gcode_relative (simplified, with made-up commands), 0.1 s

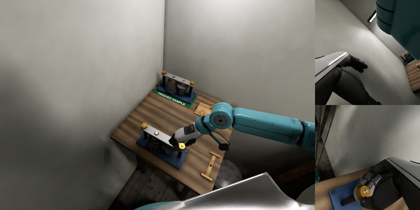R 318 -189 136, -2 0 -100, 29 96 -1, 20, tips 5 27 123, 26 59 125, 7 64 124. L 129 362 487, 49 -23 -84, -73 42 -54, 96, tips 15 12 123, 21 -106 124, 4 -106 125. Base. Head -16 50. Camera 96 -21 708, 62 -18 -76, -27 -96 0

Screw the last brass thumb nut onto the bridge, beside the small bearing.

T1 G91 G1 X0.3 Y0.5 Z8.6 A0.0 B0.0 C0.0 S23.4
T1 M100 (thumb) 0.4 -1.0 0.2
